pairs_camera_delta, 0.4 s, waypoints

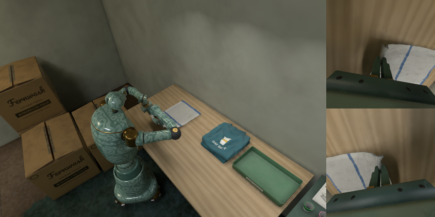R -10 144 1777, 27 64 72, -77 59 -24, 5. L -125 46 1912, 27 63 72, 77 -59 23, 5. Base. Camera 1428, -14 -73 -67

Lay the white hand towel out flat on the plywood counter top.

R: position x=-1 y=+0 z=-1 grip=-1 | L: position x=-1 y=+0 z=-1 grip=-1 | base forward=-84 left=+0 turn_left=-0.1
